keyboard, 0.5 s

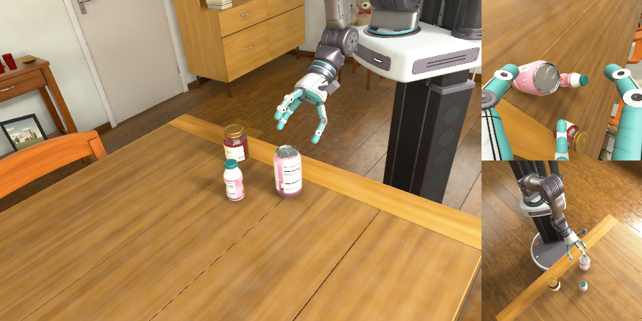R 67 391 692, -57 64 -52, -82 -39 42, 105, tips 0 -60 123, 51 30 124, -51 30 124. Camera 563, -7 56 83, 99 12 0

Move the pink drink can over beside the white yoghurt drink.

> a6 f24 s8 i2 q1 l2
